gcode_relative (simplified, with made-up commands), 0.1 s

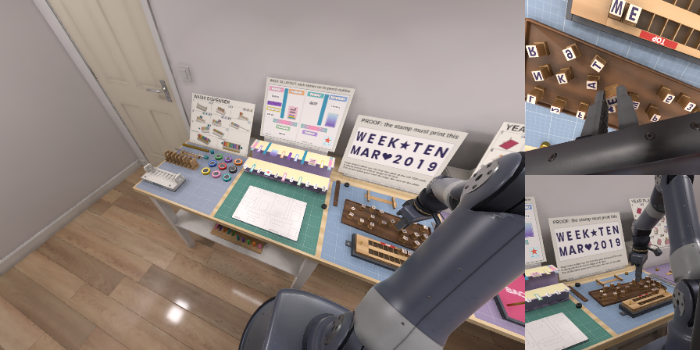R 506 -208 67, 1 0 -100, -55 84 0, 14. Base. Camera 17 181 686, 65 24 -72, 35 -94 0

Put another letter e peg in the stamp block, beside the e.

G91 G1 X-4.8 Y0.9 Z2.8 A-0.2 B0.2 C-6.7 S0.0
